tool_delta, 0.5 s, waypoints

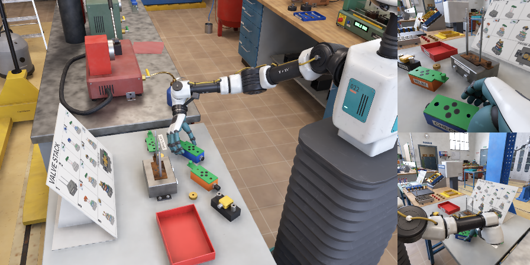R -28 869 1133, 45 77 -45, -60 -11 -79, 67, tips 15 6 125, 21 88 125, 4 87 125, -13 90 122, -27 90 109. Base. Camera 1725, 1 58 82, 100 -2 0

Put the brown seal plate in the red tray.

R510530440496489516499t500500500i500500500m500500500r500498500l500500500 B500500500
